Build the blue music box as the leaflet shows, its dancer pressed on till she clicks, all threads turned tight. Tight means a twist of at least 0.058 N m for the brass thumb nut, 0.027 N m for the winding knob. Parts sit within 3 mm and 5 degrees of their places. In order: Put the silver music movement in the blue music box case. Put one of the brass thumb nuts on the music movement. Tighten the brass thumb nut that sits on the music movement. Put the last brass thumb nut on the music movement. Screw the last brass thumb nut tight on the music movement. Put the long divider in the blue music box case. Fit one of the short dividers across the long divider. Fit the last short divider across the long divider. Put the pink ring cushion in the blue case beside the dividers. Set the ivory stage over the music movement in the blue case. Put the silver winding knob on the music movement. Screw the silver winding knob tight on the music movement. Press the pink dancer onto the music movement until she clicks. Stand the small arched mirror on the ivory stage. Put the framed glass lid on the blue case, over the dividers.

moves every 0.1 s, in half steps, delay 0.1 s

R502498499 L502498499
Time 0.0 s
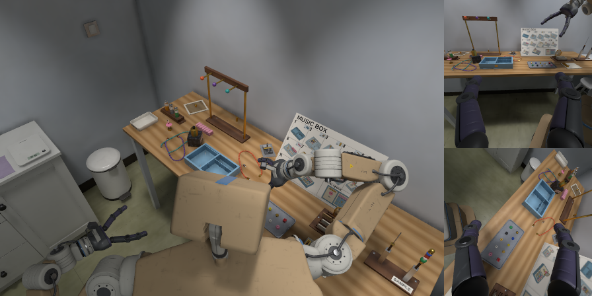C543 R525698418447573542520462590126t500426646i500574647e612662387 L414715389576512564565494424126t500575646i500426647e375728295

R500492497 L502492499
R500480497e494496511 L500478497e497482500
R500462497e489488515 L500462497e497464500
R502450499e489476515 L502450499e496456501
R503448497e491468508 L503448497e496456501
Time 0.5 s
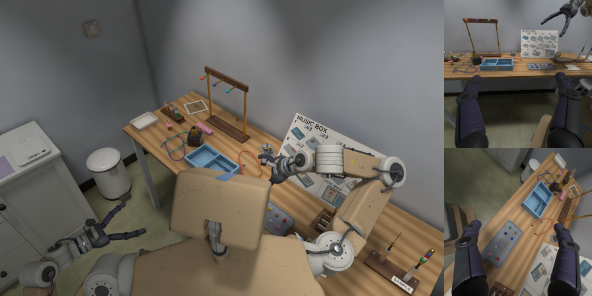C543 R525692418446573542520462590126t500426646i500574647e611660388 L414710389576512564565494424126t500575646i500426647e375724295

R502454496e495464504 L502452496e498458501
R500456497e497460500 L500456497e500456500
R502458499e499460498 L502458499e498458501
R502458499e499460498 L502458499e498458501
R502462499e502462499 L502460499e500458500
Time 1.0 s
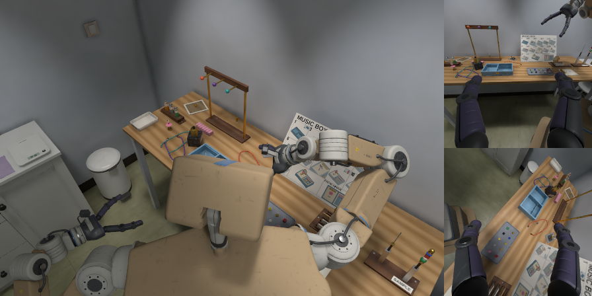C543 R525680418447573542520462590126t500426646i500574647e610650389 L414698389576512564565494424126t500575646i500426647e374713295

R500474497e502472499 L500474497e503464497
hold
hold
L502498499
hold
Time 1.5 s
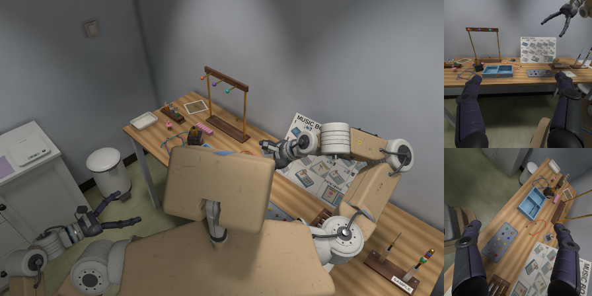C543 R525676418447573542520462590126t500426646i500574647e610644389 L414694389576512564565494424126t500575646i500426647e374706294

hold
B500500499
B501501494
B503502486
B505502477
B507503468
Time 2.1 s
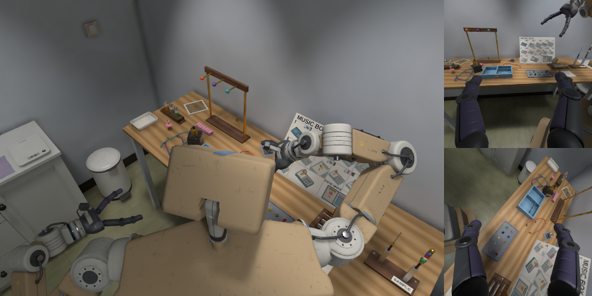C543 R527676418448573544522462590126t500426646i500574647e611644387 L415694392578512562563494422126t500575646i500426647e373706297

B509504459
B510505452
B511506446
B513506439
B514506434
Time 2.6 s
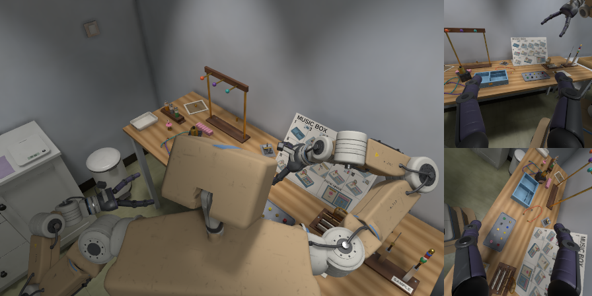C543 R540676416456573552538462585126t500426646i500574647e617644372 L425694410587512547548494413126t500575646i500426647e368706321

B515507429
B516508426
B516508422
B517508419
B518508417
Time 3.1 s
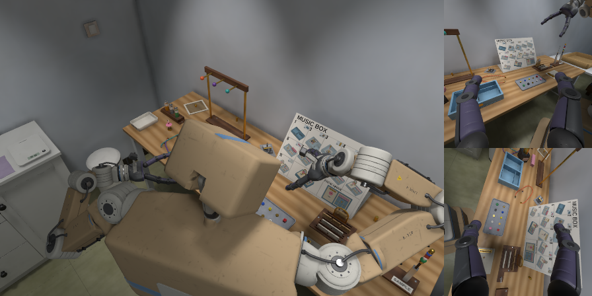C543 R560676408472573562560462571126t500426646i500574647e622644346 L448694434597512521522494403126t500575646i500426647e368706363

B518508418
B518508417
B517507420
B516507421
B516507424
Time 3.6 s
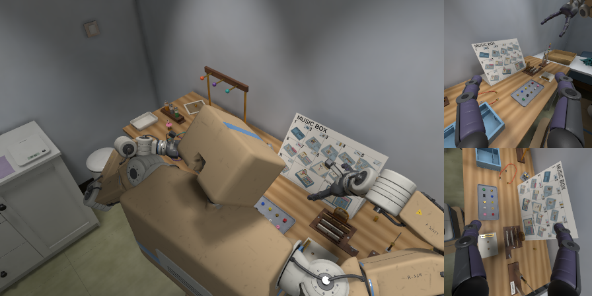C543 R578676393493573568578462549126t500426646i500574647e618644315 L479694452599512491492494401126t500575646i500426647e382706409

B515507429
B514507432
B513506440
B512506445
R500498497 B510505452
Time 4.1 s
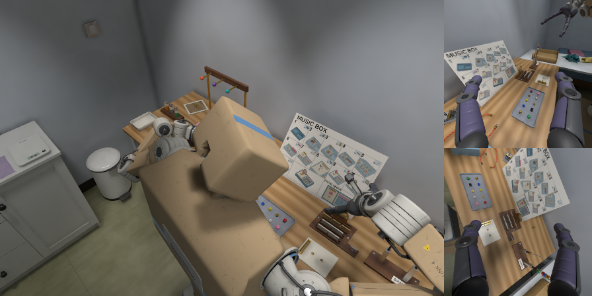C543 R589676377510573567588462528126t500426646i500574647e608644290 L508694458593512466467494406126t500575646i500426647e404706442

B508504460
B507503469
B505502477
B503502484
hold
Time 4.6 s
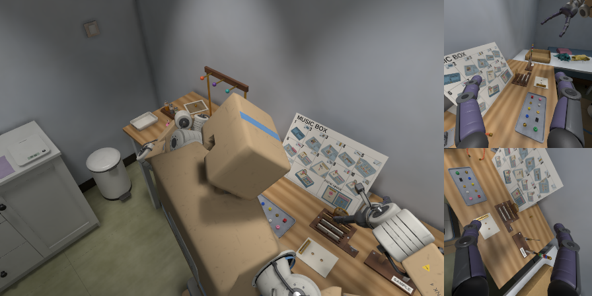C543 R593676368518573566591462517126t500426646i500574647e600644279 L523694459588512455455494411126t500575646i500426647e419706458

hold
hold
hold
hold
hold
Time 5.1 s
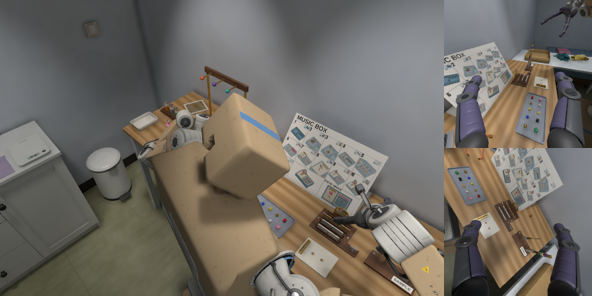C543 R593676368519573565591462516126t500426646i500574647e599644278 L523694459588512454455494411126t500575646i500426647e421706459

L502498496
L506496492499502498500
L514496488500506497500
L518496484499508496500e524510516
L524496479499510496500e533514517
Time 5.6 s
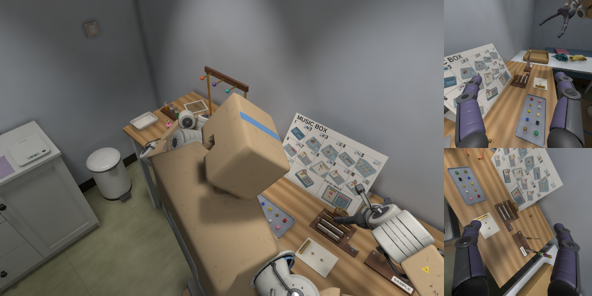C543 R593676368519573565591462516126t500426646i500574647e599644278 L526694457587511452452494412126t500575646i500426647e422706460

L530496474499512496500e538514523
L535494467499514496500e543512526
L540494463502516496500e549512529
L543494458505518496500e557508533
L542496454505522496500e563504536
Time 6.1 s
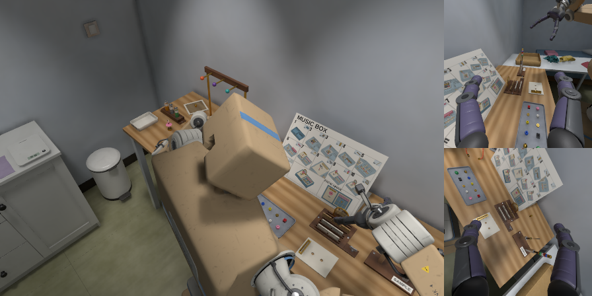C543 R593676368519573565591462516126t500426646i500574647e599644278 L535693449580507441441496419126t500575646i500426647e433710466

L542496448506524498500e567498538
L541500444510524499500
L538504443514524501500
L537508442518524503500e575478544
L532512446522524505500e572468544
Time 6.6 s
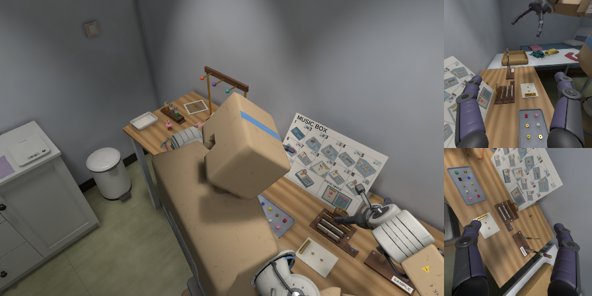C543 R593676368519573565591462516126t500426646i500574647e599644278 L547694435565513425425503434126t500575646i500426647e451709476

L528520450528522505500e573460542
L524528458532522507500e569452541
L519538467535520510500e567444538
L514544483538516510500e558436534
L511548501542514509500e551432532
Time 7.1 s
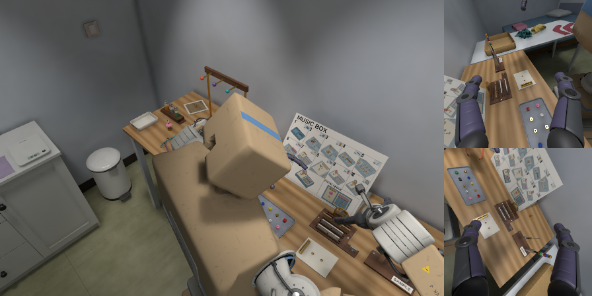C543 R593676368519573565591462516126t500426646i500574647e599644278 L554703424548538421412513453126t500575646i500426647e469698487

L508550519543510510500e543428529
L506550537544506512500e536424524
L500550555547502512500e531420521
L497548574549500511500e523422517
L495540589547496512500e516426513
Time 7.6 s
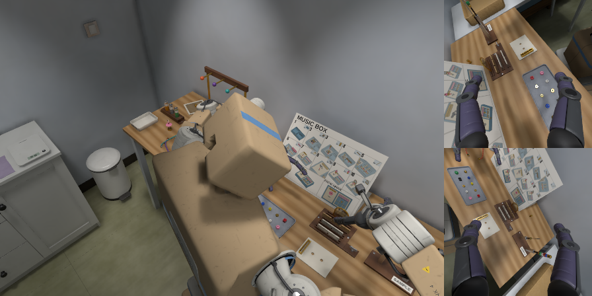C543 R593676368519573565591462516126t500426646i500574647e599644278 L555718434537571440408520466126t500575646i500426647e479679494

L491532600547492512500e508426509
L486522607544490512500e502430506
L481514616543488510500e493430504
L477506617540486510500e491434502
L471498617538486510500e486442502
